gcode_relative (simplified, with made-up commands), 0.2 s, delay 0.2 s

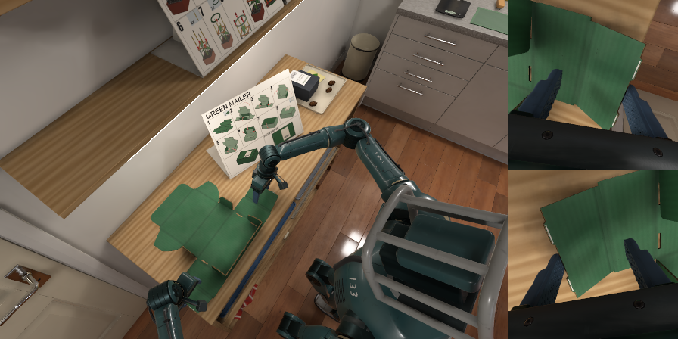R 505 -148 897, 1 20 -98, -1 98 20, 71. L 499 277 898, 1 -22 -98, -1 98 -22, 70. Base. Camera 247 281 1863, 30 -44 -85, -83 -55 0

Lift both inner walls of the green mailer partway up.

T1 G91 G1 X0.1 Y9.1 Z3.5 A1.8 B-0.3 C0.4 S52.9
T2 G91 G1 X0.0 Y-8.0 Z4.2 A-1.8 B-0.1 C0.0 S52.6
